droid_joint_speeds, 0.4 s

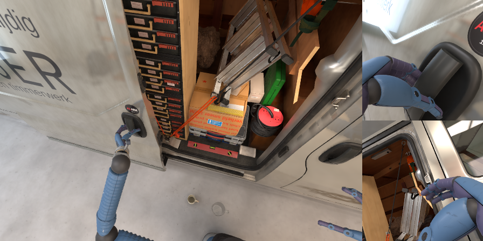R joints 127 38 -23 132 -120 91 -64, 424 -99 1380, 47 87 -14, 79 -35 49, 116, tips 15 -27 139, 23 111 142, 6 111 142, -11 112 137. L joints 139 94 -68 105 63 -77 103, 608 763 1191, 88 -23 -41, -24 -97 1, 32, tips 15 -18 146, 24 -67 142, 6 -63 142, -10 -92 138. Torso joints 89. Camera 221 347 2085, 48 17 -86, 28 -96 -4

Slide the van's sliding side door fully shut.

[-0.03, 0.03, 0.02, 0.02, 0.01, -0.01, 0.00, 0.00, 0.000, 0.000, 0.000, 0.000, 0.000, 0.000, 0.000, 0.000, 0.000, 0.000, 0.000, 0.000, 0.11, -0.14, -0.05, 0.47, 0.17, -0.13, 0.35, 0.91, -0.001, -0.008, 0.000, 0.000, 0.009, -0.002, -0.001, 0.007, -0.004, 0.000, 0.008, -0.002, 0.005]
